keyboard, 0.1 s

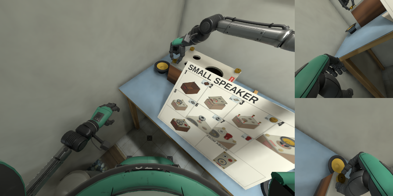R 145 371 498, 0 100 0, -64 0 77, 14, tips 17 26 124, 15 65 126, 7 45 69, -10 42 62, -21 40 56. L -176 532 246, 15 91 39, -35 41 -84, 46, tips 15 -17 124, 21 -77 125, 4 -77 125, -13 -77 121, -27 -79 109. Base. Head 0 50. Camera 526, -1 83 56, 100 1 0

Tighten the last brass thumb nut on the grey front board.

R> z4 thumb -4 1 0 index 5 0 0
